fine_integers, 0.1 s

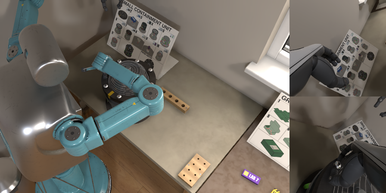R 397 94 948, 0 0 -100, 62 78 0, 14, tips 19 26 107, 18 66 108, 7 45 63. L 580 299 1122, 0 0 -100, -96 29 0, 49, tips 16 -15 124, 21 -79 125, 4 -79 125. Base. Camera 9 -752 2050, 34 46 -82, 81 -59 0
39704,9355,94770,10387,29618,-63,1402,1858,2647,10688,1835,6566,10823,668,4532,6268,57969,29944,112220,18727,-25168,9,4902,1570,-1481,12437,2139,-7874,12490,397,-7891,12500,0,0,0

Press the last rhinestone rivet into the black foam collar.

39719,9367,94760,10386,29615,-58,1547,1853,2577,10688,1786,6777,10834,668,4534,6258,57976,29949,112211,18727,-25166,12,4923,1559,-1475,12437,2131,-7810,12490,403,-7834,12494,-10,-24,4
